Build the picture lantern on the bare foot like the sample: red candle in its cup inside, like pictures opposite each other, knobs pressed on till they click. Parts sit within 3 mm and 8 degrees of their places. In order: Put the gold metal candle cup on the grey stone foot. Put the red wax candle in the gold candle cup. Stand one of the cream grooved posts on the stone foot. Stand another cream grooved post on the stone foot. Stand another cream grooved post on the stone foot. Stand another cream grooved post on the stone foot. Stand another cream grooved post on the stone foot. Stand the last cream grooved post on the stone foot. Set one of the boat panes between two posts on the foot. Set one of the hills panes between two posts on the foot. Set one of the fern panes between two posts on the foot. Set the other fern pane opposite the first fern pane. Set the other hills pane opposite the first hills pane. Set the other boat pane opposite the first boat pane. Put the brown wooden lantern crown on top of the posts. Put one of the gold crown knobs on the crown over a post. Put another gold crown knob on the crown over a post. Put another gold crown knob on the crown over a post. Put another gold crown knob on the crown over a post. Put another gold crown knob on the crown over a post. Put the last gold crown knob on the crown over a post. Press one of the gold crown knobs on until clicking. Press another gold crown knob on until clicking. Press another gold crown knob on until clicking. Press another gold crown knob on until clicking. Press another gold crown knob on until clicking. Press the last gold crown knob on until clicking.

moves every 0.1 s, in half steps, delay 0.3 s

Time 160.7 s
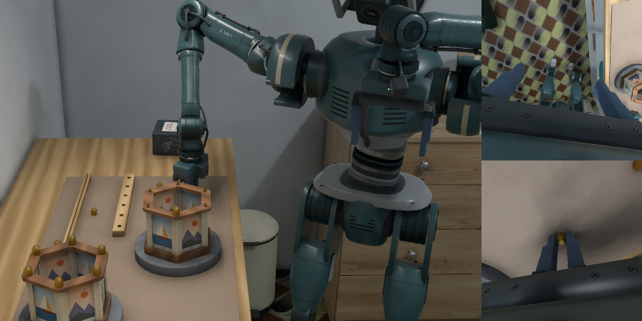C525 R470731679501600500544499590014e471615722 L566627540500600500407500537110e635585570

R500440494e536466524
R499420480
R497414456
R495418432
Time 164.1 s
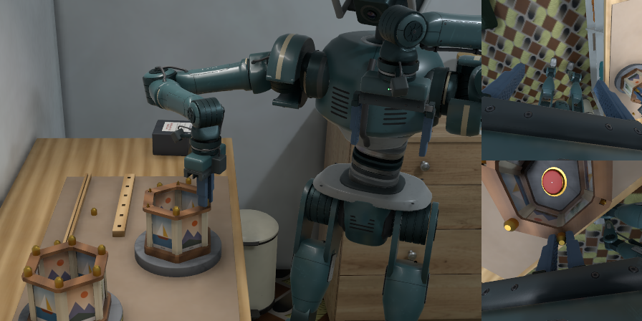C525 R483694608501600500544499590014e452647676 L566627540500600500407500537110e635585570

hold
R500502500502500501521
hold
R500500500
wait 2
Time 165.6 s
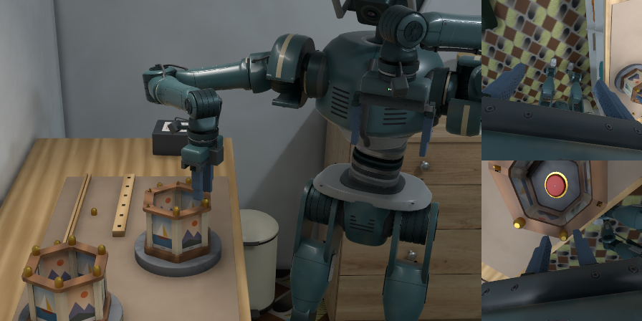C525 R480688609501600501542499591035e452645677 L566627540500600500407500537110e635585570

R391528518502482507500
R391532518502482507500
R394534517501482509500
R395538515501482509500
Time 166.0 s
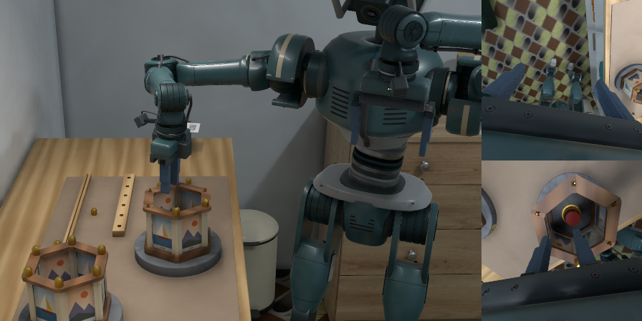C525 R459687611496600503532499595035e452642684 L566627540500600500407500537110e635585570

R397542513501482509500
R397544513502482507500
R399548514500482506500
R400550512499482508500
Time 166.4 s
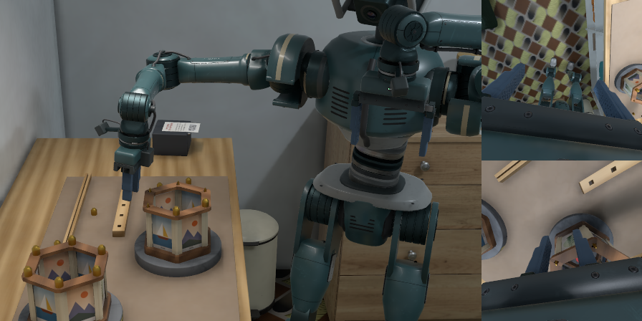C525 R437695615490599503519499598035e453641688 L566627540500600500407500537110e635585570

R402552513499484508500
R407558511499484508500
R411562510499484508500
R420566509500486506500
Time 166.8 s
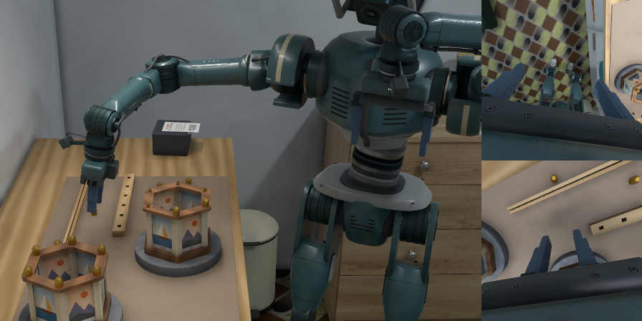C525 R414705618485599502506499600035e452643686 L566627540500600500407500537110e635585570

R443562505501490504500
R472552500
R494532498
R501514498
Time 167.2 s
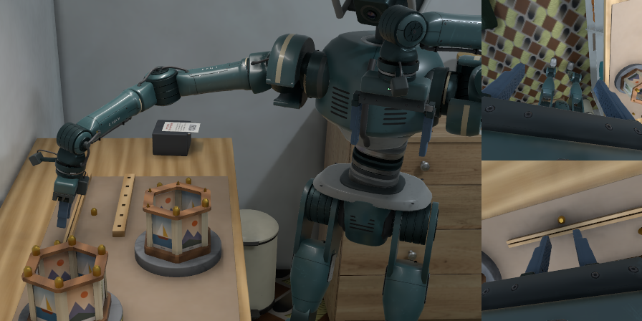C525 R395717621480598500495499600035e453649679 L566627540500600500407500537110e635585570

hold
hold
hold
hold
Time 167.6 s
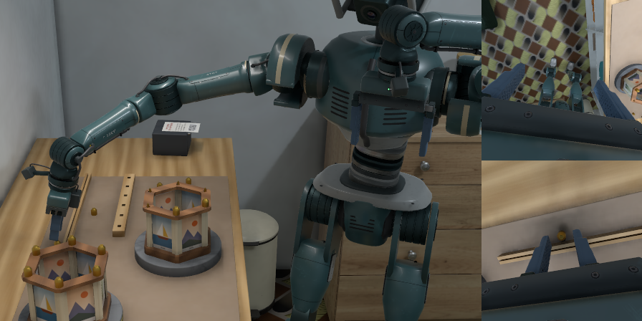C525 R392725622479598500493499600035e453653675 L566627540500600500407500537110e635585570

R500506500
R500512500
R501524498
R500530500
R500528500
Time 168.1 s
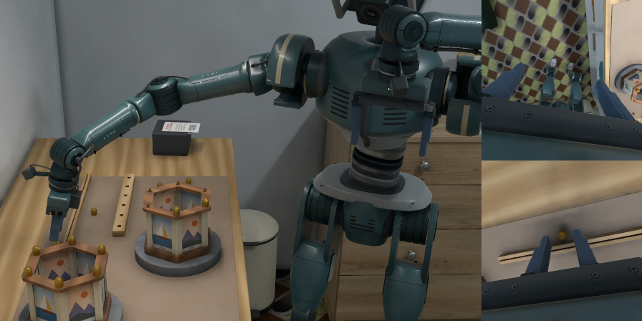C525 R392725621479598500493499600035e453653675 L566627540500600500407500537110e635585570

R500520500
hold
hold
hold
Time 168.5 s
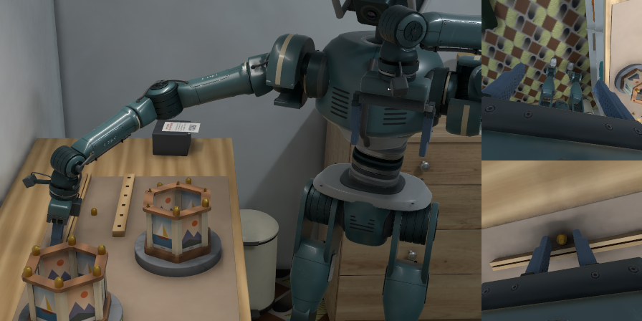C525 R392731621479598500493499600035e454655673 L566627540500600500407500537110e635585570

R500500500500500500464
hold
hold
hold
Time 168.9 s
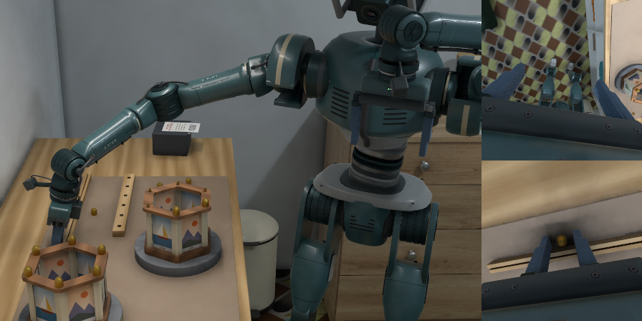C525 R392732621479598500493499600035e454656673 L566627540500600500407500537110e635585570

hold
hold
R500492500
R500476500
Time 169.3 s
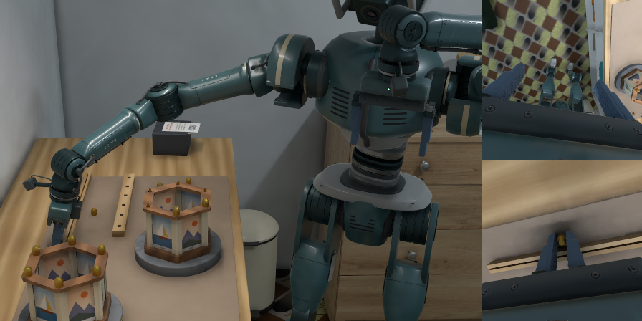C525 R392732621479598500493499600015e454656672 L566627540500600500407500537110e635585570

R506452496
R517428487
R535416479
R551414472
R565422468
